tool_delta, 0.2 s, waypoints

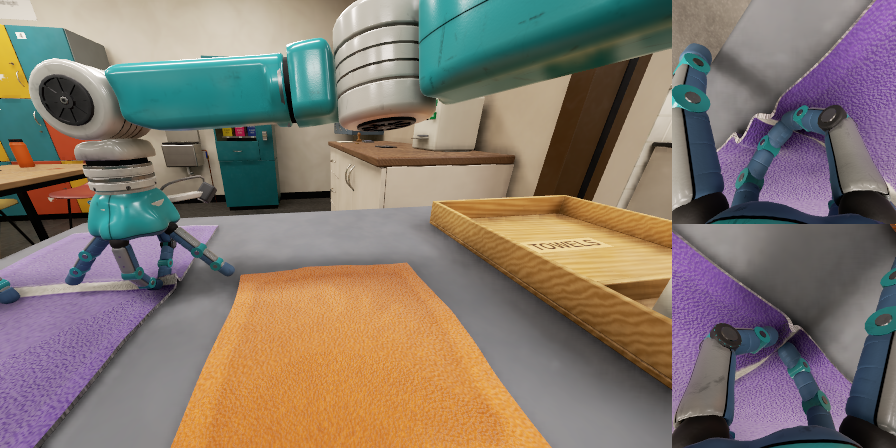R -242 189 268, 0 100 -1, 12 -1 -99, 5, tips 0 -16 121, 94 0 110, 0 2 121, -95 0 109. L -486 192 231, -1 100 0, -11 0 99, 0, tips 0 7 118, 76 0 122, 0 0 115, -78 0 120. Base. Camera 205, 0 37 93, 100 0 0

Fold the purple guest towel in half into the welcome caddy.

R500499493500500500495t500528480i495500504m500466462r505500504 L500501492500500500501t500477483i500500500m500527475r503500501 B500500500
